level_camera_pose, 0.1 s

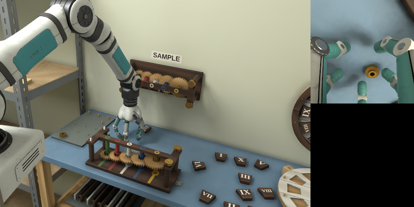R -72 658 1055, 1 100 -1, -87 2 49, 70, tips 0 -43 147, 41 -13 147, 25 35 147, -25 35 147, -40 -13 147. Base. Camera 688, 3 43 90, 100 -6 0
R482664514501600499413502549070t500500500i500500500m500500500r500500500l500500500 B500500500

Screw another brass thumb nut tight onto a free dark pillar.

R482667513502600499414503551070m501501500
